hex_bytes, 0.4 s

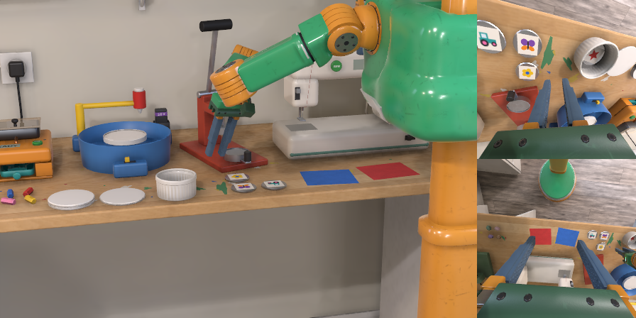R 296 292 1662, 0 100 0, -98 0 -21, 80. L -57 527 1707, -29 94 20, -85 -16 -50, 21. Camera 1371, 0 31 95, 100 1 0

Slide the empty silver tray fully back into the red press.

8008008008008008000007C539E81E952505796FEB
